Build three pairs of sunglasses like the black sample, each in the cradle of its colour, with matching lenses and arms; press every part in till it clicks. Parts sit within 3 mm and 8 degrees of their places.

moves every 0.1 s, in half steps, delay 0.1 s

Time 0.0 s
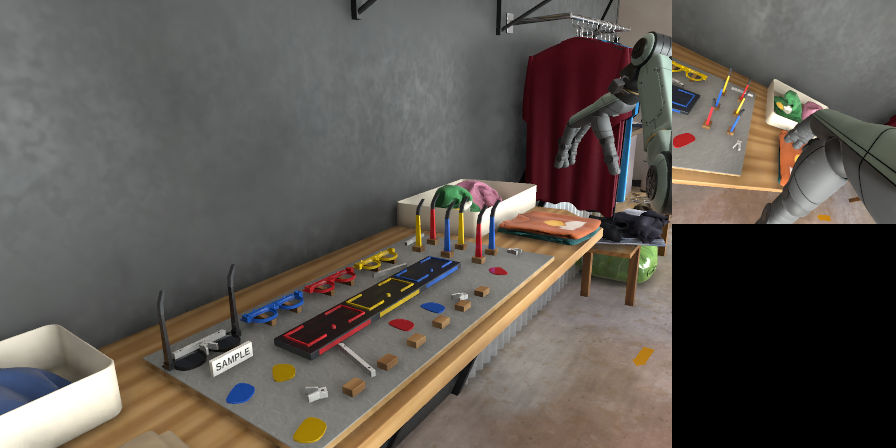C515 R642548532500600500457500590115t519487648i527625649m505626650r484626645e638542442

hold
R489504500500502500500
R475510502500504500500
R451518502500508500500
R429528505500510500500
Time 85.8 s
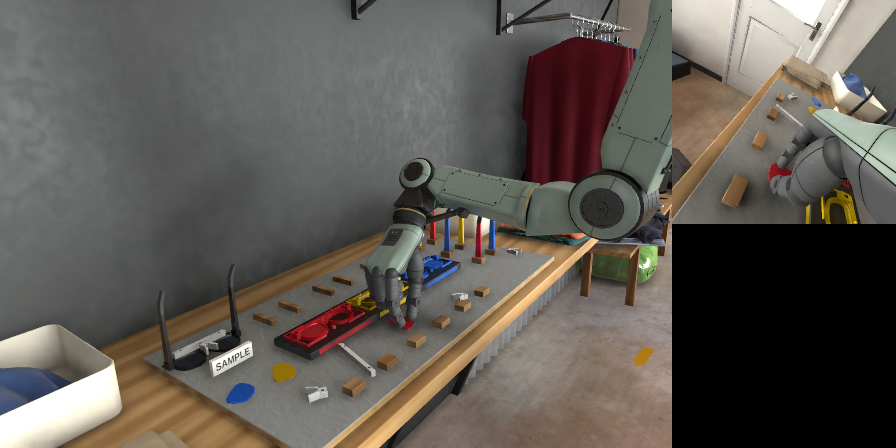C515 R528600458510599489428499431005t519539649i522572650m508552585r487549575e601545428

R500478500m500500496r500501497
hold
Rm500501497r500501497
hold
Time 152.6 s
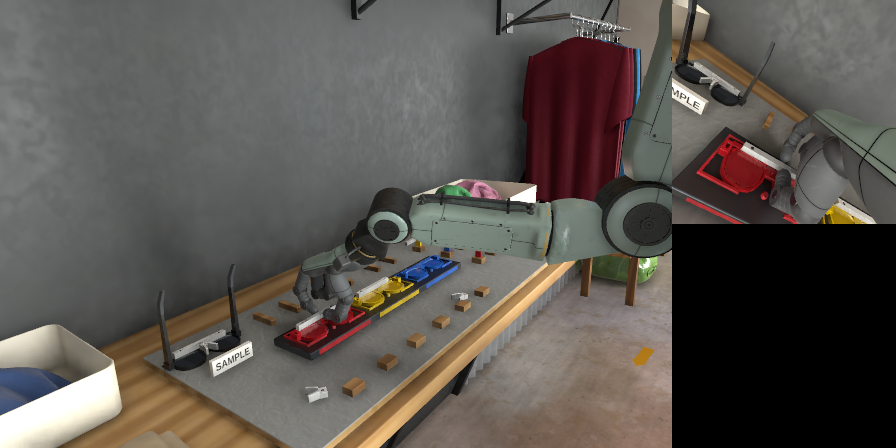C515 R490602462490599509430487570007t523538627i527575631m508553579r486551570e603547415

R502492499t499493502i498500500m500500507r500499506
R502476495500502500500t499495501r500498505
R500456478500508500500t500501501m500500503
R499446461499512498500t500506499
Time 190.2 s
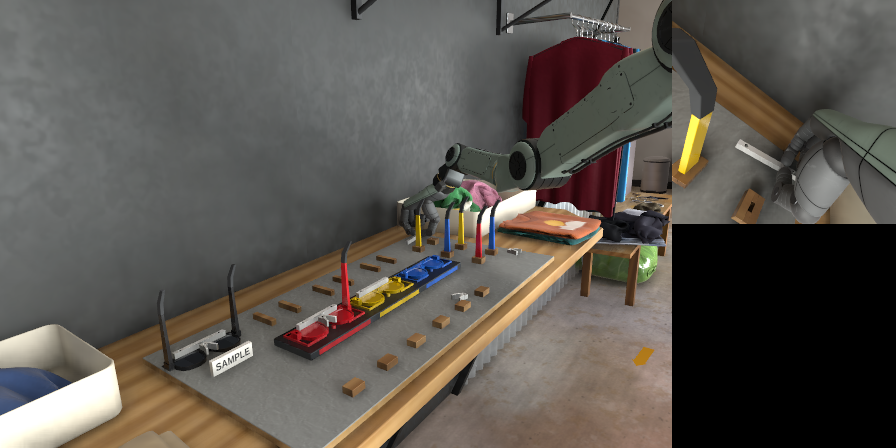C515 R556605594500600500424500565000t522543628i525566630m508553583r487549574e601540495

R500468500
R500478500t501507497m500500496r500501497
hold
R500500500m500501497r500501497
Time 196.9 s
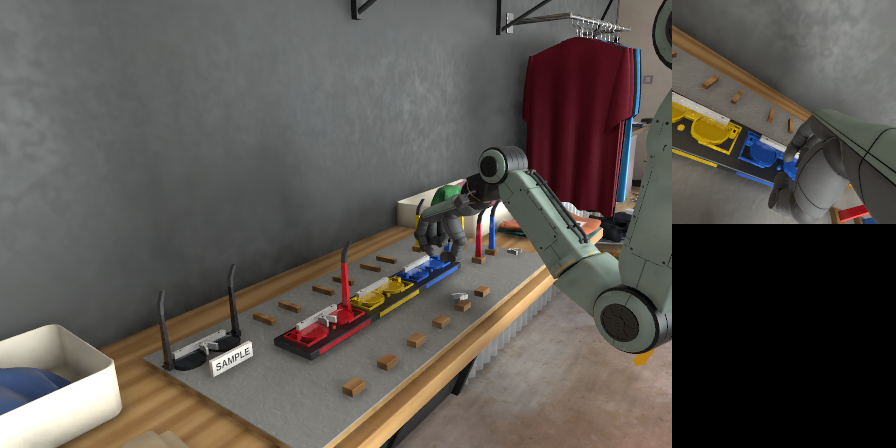C515 R553593510494600507441491581008t522537629i524576630m508552589r487548580e612588423

R500500500
hold
hold
Rt500497504i498505507
Rt500484515i496520517
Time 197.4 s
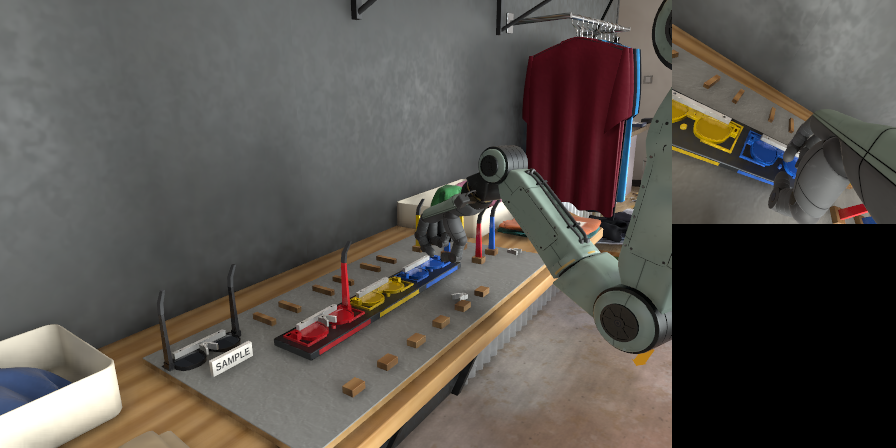C515 R554593509495600506441492581008t522537629i524576631m508552589r487548580e612588423

Rt500470520i496538518
Rt501458513i499537509
Rt499467504i501526500
Rt497482498
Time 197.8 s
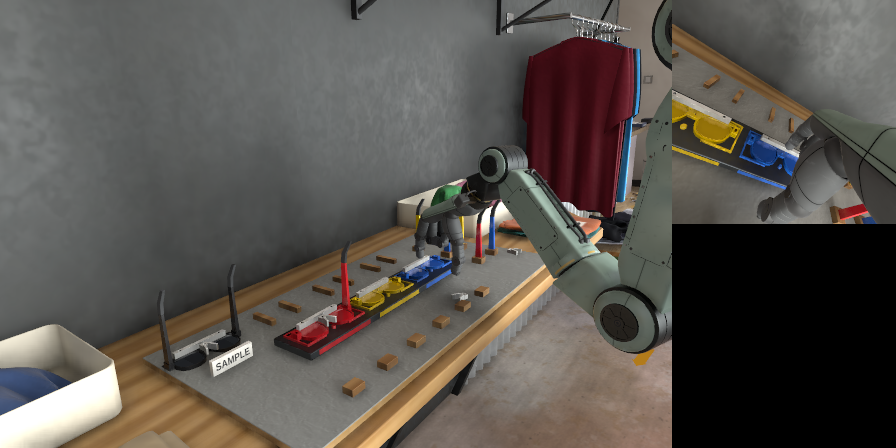C515 R554593509495600506441492581067t523498650i520617650m508552589r487548580e612588423

Rt497494498i500504499
hold
R501500497t499505501i499499500
R504500488500502500500t499509501i499496501
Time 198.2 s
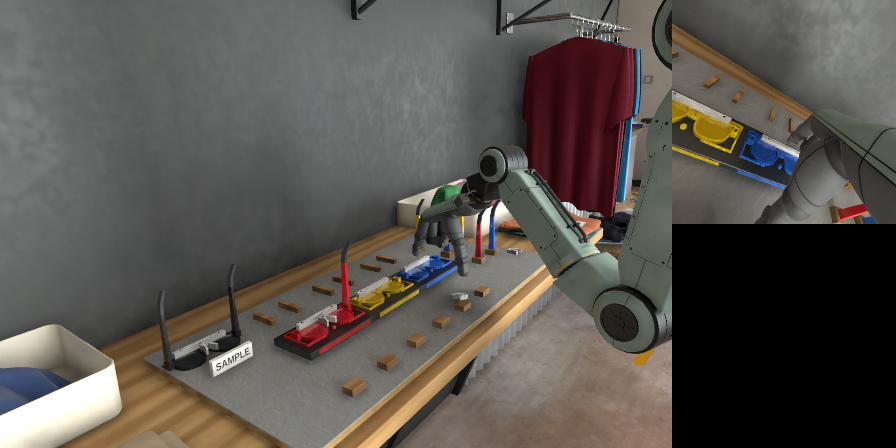C515 R554593509495600506441492581082t520488647i520625649m508552589r487548580e612588423

R508502473500504500500t500512501i500493501
R515504451497508499500t500511500i500490501
R522508431497510497500t500510500i500490500
R525508423496512495500t500510500i500490500
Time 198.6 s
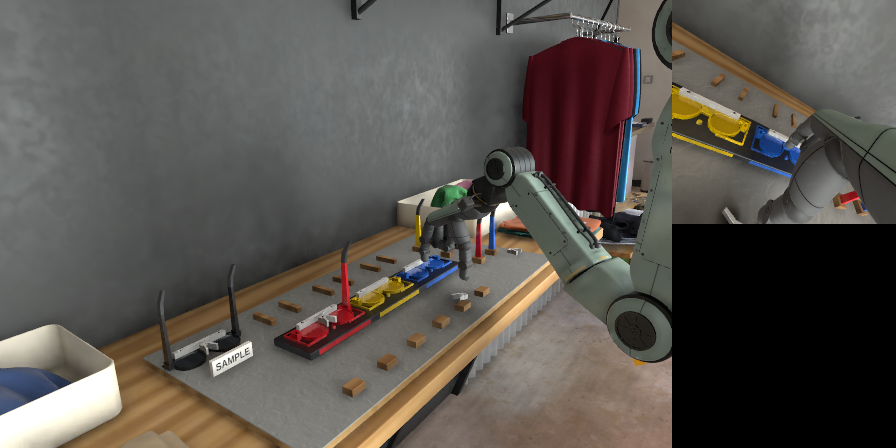C515 R556594501496600506445493583062t520502649i519614650m508552589r487548580e615589417

R524508426494512496500t500511500i500490500
R519506445495508498500t500511500i500490500
R512504465497504499500t500511500i500490500
R504502483t500510500i500490500
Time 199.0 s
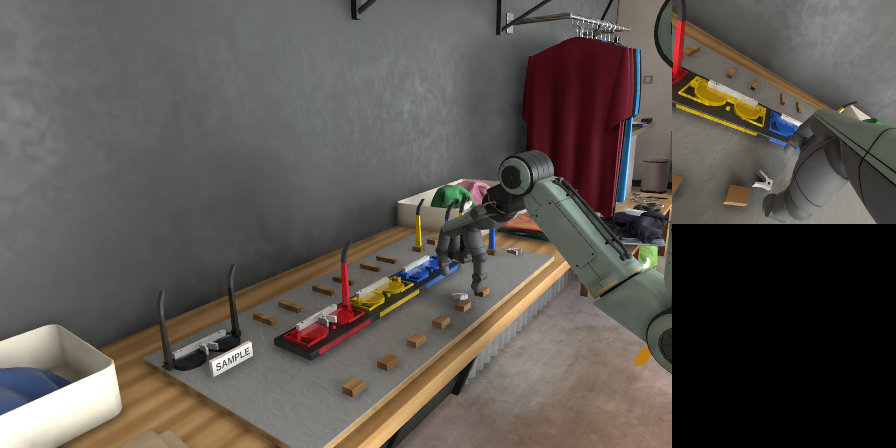C515 R561595487498600503451496587042t520515649i519601650m508552589r487548580e622589406

Rt500509500i500489500
Rt500509500i500489500
Rt500509500i501489500
Rt500509500i501489500
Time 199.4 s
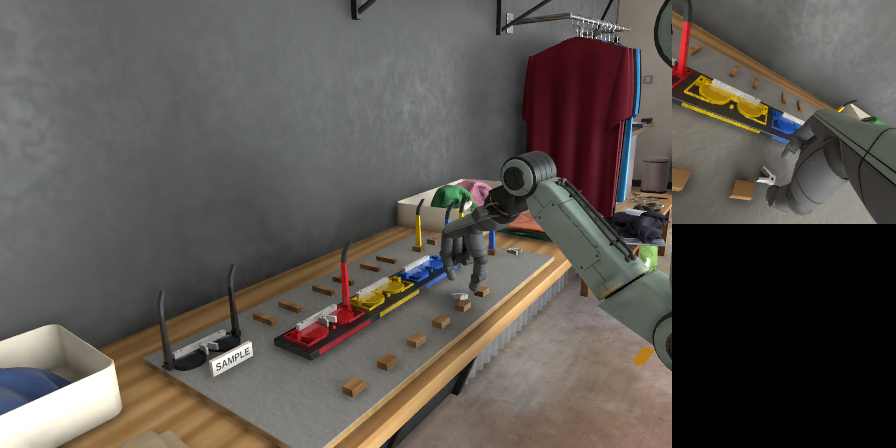C515 R561595485498600503451496587024t519527649i520588650m508552589r487548580e624589404

Rt500505500
Rt500505499i500494499r500500499
Rt500499500i499500500r500501500
Rt500502500i500498500
Rt500503499i500497499
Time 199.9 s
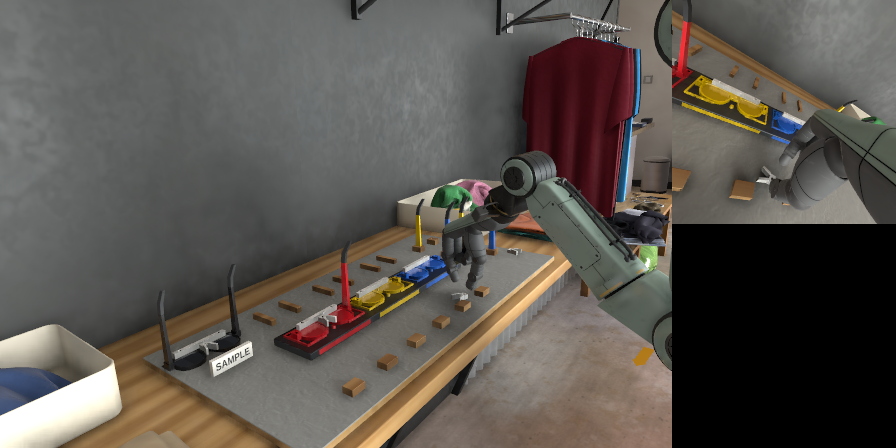C515 R561595486498600503451497587012t520534648i520579650m508552589r487549579e623589404

R500502500t501513497i502488497m500500497r500500497
R500512500t500501500i500500501m500500501r500499500
R499526498t500500501i500501500m500500501
R499530498t499494502i499505502r500500502
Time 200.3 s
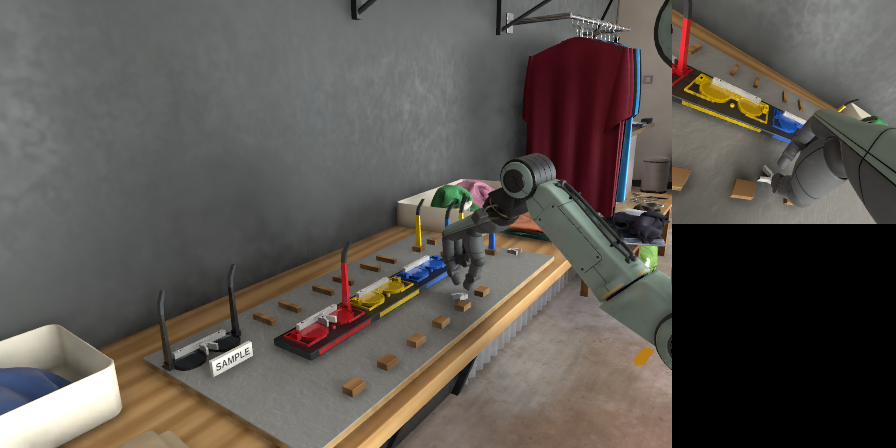C515 R561597485498600503451497587004t520540647i521573649m508552588r487548579e624589404

R499526498t500497501
R500516500t500499500i500501501
hold
hold
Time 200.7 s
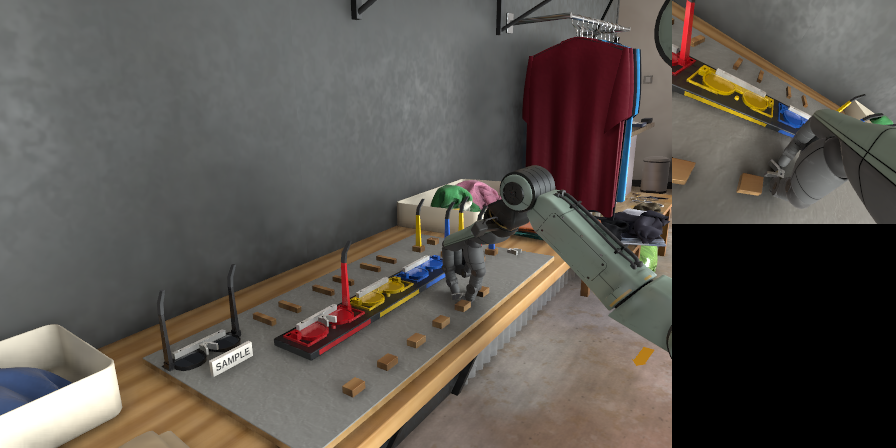C515 R561602485498600503451497587009t520536649i521576650m508552589r487548580e626589401

Rt500503500i500496500
Rt500505500i500494500
Ri501494500
Rt500506500i501493500
Rt500505500i501494500
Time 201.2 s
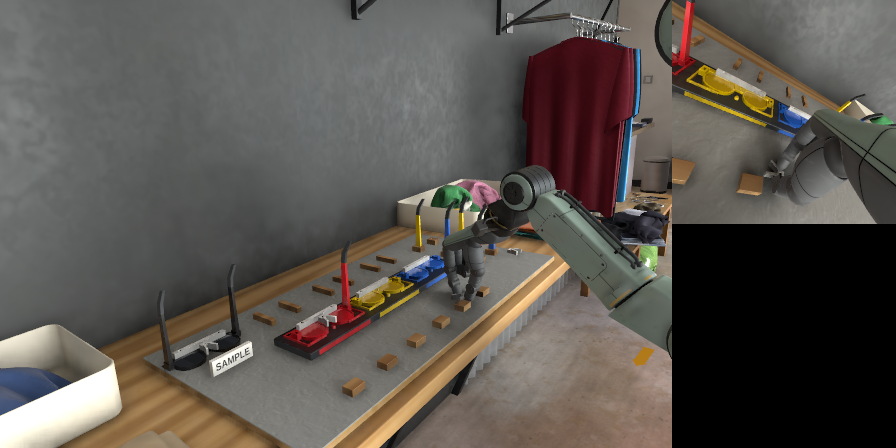C515 R561601485498600503451497587003t520539649i522570651m508552589r487548580e626589401

Rt500502499i500498499
Rt500506498i500495498m500500499r500500499
Rt500510497i501491497m500500497r500500496
R500498500t501512496i502489496m500500496
